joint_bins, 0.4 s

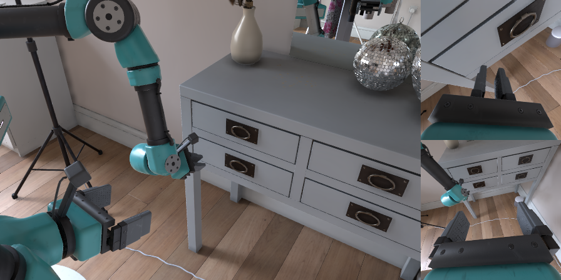R joints 39 37 130 105 57 -8, 464 -305 860, 77 55 -30, 60 -80 7, 94. L joints -10 84 90 43 -65 127, 668 114 585, 80 34 -50, 11 -90 -43, 19. Camera 515 -730 1290, 18 79 -58, 97 -22 0

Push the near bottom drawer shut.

128 128 128 128 128 128 255 110 119 169 137 104 151 209
